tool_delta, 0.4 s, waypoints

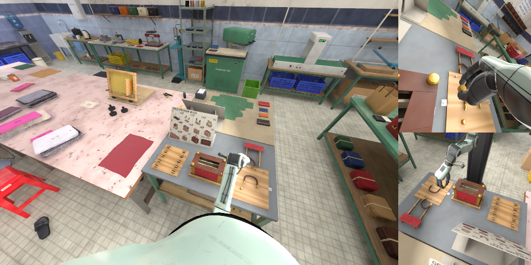R 260 817 469, 1 100 -1, 72 -1 69, 16, tips 20 39 148, 31 75 150, 8 73 150, -14 51 67. Base. Head 23 46. Camera 940, 0 72 70, 100 0 0

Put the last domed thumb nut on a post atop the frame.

R510465471500501442485t501513497i499494498m500494498r500500500 B500500500
